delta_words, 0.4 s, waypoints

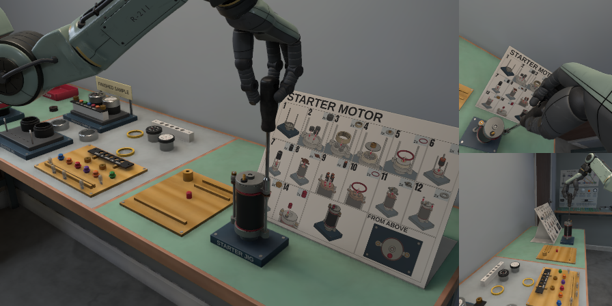R 52 250 780, 0 100 -1, 77 1 64, 27, tips 18 40 149, 27 83 150, 5 90 150, -16 64 143. Base. Camera 580, 0 42 91, 100 1 0

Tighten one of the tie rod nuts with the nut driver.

R right 1 near 10 tipaway 1 ccw 36 close 1t500500499i501500500m500500500r500500500 B500500500
